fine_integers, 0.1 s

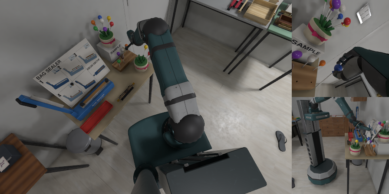R 814 38 194, 33 -8 -94, 93 16 32, 22, tips 16 29 124, 22 69 127, 3 65 127. Camera -2 156 938, 40 -11 -91, -27 -96 0
81352,3786,19421,18472,21332,2315,2244,1617,2950,12439,2151,6851,12700,267,6536,12726

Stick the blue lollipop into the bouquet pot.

79960,2541,21649,19157,22112,859,780,1589,3615,12269,2098,6584,12631,313,6166,12570
